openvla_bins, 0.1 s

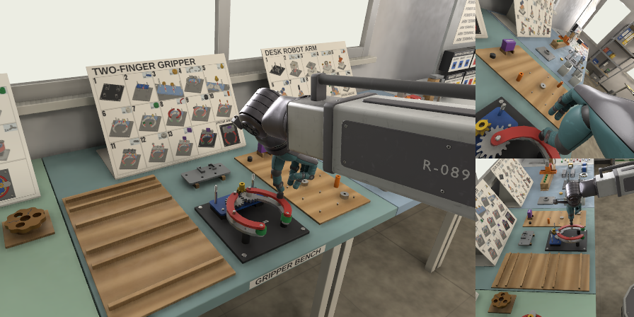R 112 59 807, -6 88 48, 78 -26 57, 23, tips 16 29 121, 24 67 123, 6 67 122, -8 32 78, -19 33 70. Base. Camera 510, 5 -88 -48

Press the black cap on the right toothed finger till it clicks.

127 126 127 128 128 128 77 128 128 128 128 128 128 128 128 128 128 128 128 128 128 128 128 128 128
